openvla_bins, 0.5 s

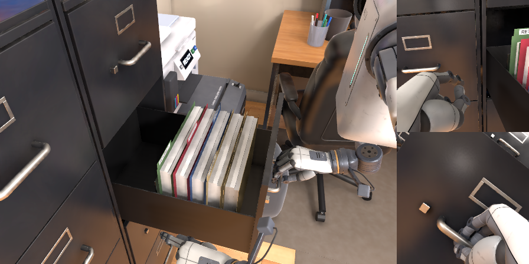R 214 129 838, -59 57 57, -80 -54 -27, 0, tips 17 49 121, 21 58 125, 4 49 125, -12 51 122, -27 61 109. L -20 252 683, -23 18 96, 94 28 17, 0, tips 33 -78 95, 29 -109 121, 5 -41 64, -10 -38 59, -22 -37 54. Camera 762, -1 -76 -64

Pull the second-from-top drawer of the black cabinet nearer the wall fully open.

133 124 126 128 129 128 130 126 92 133 128 156 129 128 159 129 128 156 127 128 151 127 128 128 128 128 128 128 0 128 128 128 128 128 128 128 128 128 128 128 128 128 128 128
